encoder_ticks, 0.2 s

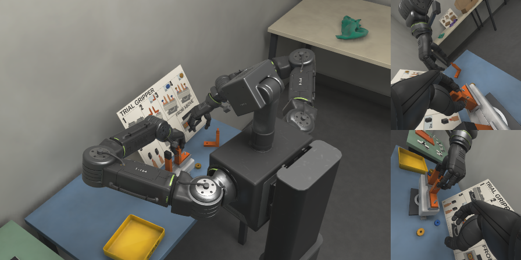R joints 113 61 -121 123 90 -38 5, 455 -159 948, 0 0 -100, 58 81 0, 34, tips 12 16 104, 20 63 105, 5 62 105, -9 34 55, -18 33 50. L joints 99 34 -106 114 93 -39 -2, 431 -14 937, 0 0 -100, -17 99 0, 11, tips 13 -27 104, 20 -51 105, 6 -51 105, -8 -34 55, -18 -33 49. Torso joints 686. Base. Camera -456 753 2035, 55 -53 -65, -70 -71 -1
3334,2748,668,3445,3072,1615,2109,34,12,16,104,20,63,105,5,62,105,-9,34,55,-18,33,50,3174,2430,836,3340,3111,1601,2023,11,13,-27,104,20,-51,105,6,-51,105,-8,-34,55,-18,-33,49,686,0,0,2048

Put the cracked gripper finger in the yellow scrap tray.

3334,2748,668,3445,3072,1615,2109,34,12,15,104,20,63,105,5,62,105,-9,34,55,-18,32,49,3175,2430,837,3340,3113,1600,2022,0,17,-59,88,17,-34,98,5,-34,96,-8,-34,53,-17,-33,48,686,0,0,2048
